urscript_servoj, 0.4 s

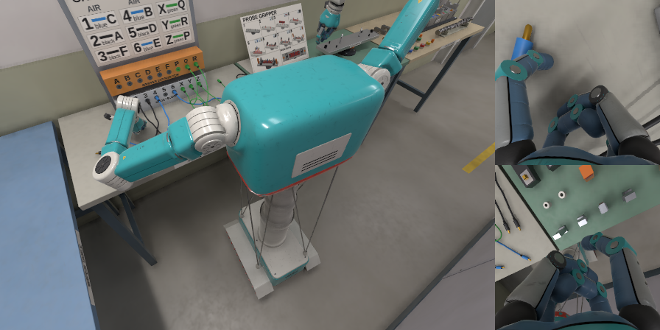R joints -17 134 21 108 -50 65 3, 403 -397 1117, 18 7 -98, -92 -34 -20, 0, tips 0 18 95, 15 0 123, 0 -16 67, -15 0 123. L joints 18 62 -16 101 -133 77 44, 488 489 853, 41 14 -90, 85 32 43, 0, tips 0 -18 95, 42 0 123, 0 16 67, -39 0 123. Torso joints 447. Base. Camera -427 401 1597, 55 -29 -78, -45 -89 1
servoj([-0.2901, 2.3374, 0.3736, 1.8817, -0.8754, 1.1392, 0.0524]) # right
rq_move(255) # right
set_thumb([0.000, 0.018, 0.095]) # right
set_index([0.015, 0.000, 0.123]) # right
set_middle([0.000, -0.016, 0.067]) # right
set_ring([-0.015, 0.000, 0.123]) # right
servoj([0.3157, 1.0781, -0.2863, 1.7662, -2.3212, 1.3476, 0.7744]) # left
rq_move(255) # left
set_thumb([0.000, -0.018, 0.095]) # left
set_index([0.042, 0.000, 0.123]) # left
set_middle([0.000, 0.016, 0.067]) # left
set_ring([-0.039, 0.000, 0.123]) # left
set_torso([0.447])
set_base([0.000, 0.000, 0.0000])

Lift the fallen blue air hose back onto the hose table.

servoj([-0.2890, 2.3365, 0.3730, 1.8824, -0.8761, 1.1395, 0.0528]) # right
set_thumb([0.000, 0.023, 0.084]) # right
set_middle([0.000, -0.016, 0.075]) # right
servoj([0.3075, 1.1126, -0.2581, 1.8268, -2.2920, 1.3925, 0.8062]) # left
set_thumb([0.000, -0.024, 0.085]) # left
set_index([0.035, 0.000, 0.123]) # left
set_middle([0.000, 0.017, 0.076]) # left
set_base([0.000, 0.000, -0.0003])
